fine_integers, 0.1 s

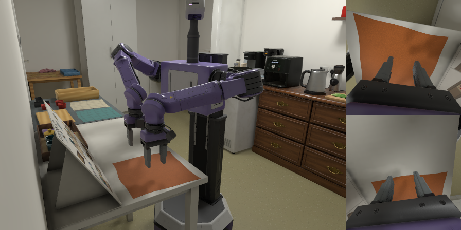R 473 46 67, 0 -1 -100, -95 30 0, 50. L 543 238 69, 0 -1 -100, 95 -30 0, 50. Base. Camera 1077 823 503, -69 -65 -31, -69 73 1
47328,4576,6667,18511,-25278,97,5009,54254,23769,6853,25255,18574,-78,5030,0,0,0

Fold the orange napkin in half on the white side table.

47662,8108,5657,17669,-25983,-37,5009,55884,28697,5709,25992,17686,-14,5030,4,0,1
